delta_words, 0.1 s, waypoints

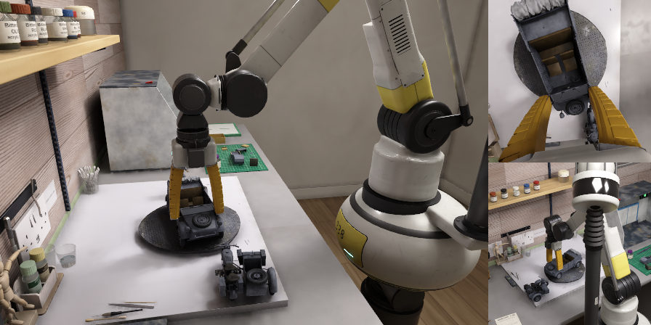R -99 387 690, 1 100 0, 97 -1 24, 76. Camera 467, 0 36 93, 100 -1 0

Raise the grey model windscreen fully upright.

R right 1 up 1 tipaway 1 tipright 2 close 3
